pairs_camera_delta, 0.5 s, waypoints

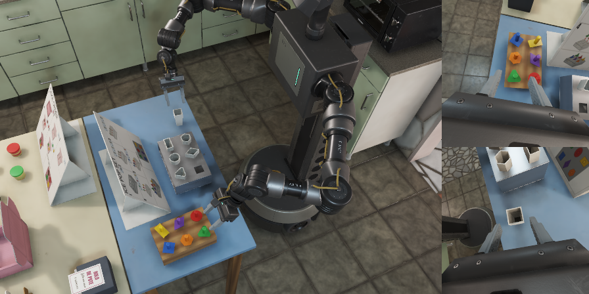R -206 -207 1829, 14 92 35, -96 21 -17, 59. L -38 258 1426, -57 62 54, -32 -78 54, 57. Camera 1501, 2 -58 -82

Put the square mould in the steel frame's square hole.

R: position x=+7 y=+46 z=+17 rotation rx=+0.0 ry=+0.4 rz=+0.6 | L: position x=+0 y=+0 z=+0 rotation rx=+0.0 ry=+0.0 rz=+0.1
